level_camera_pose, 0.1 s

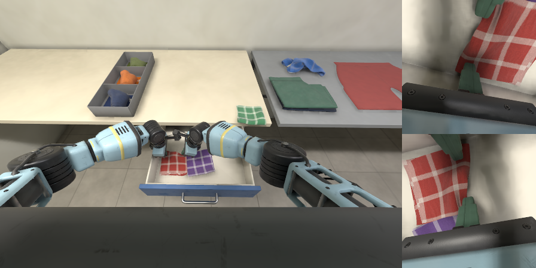R -88 664 366, -41 91 5, 0 -6 100, 0. L -185 668 363, 0 100 8, 1 8 -100, 0. Base. Head 0 54. Camera 1352, 0 81 59, 100 0 0
R478666342459591505500494600000 L454667341500600508501508400000 B500500500 E500500

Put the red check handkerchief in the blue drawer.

R478662342459591505500494600000 L454663341499600508501508400000
